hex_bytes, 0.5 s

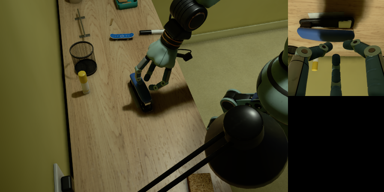R 6 669 566, -42 89 -16, -16 -25 -96, 24, tips 0 -16 147, 21 12 147, -16 10 147. Camera 769, 0 80 60, 100 0 0

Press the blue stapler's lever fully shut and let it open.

8499088978318327A2F628008587F97B97D38018487D67FA
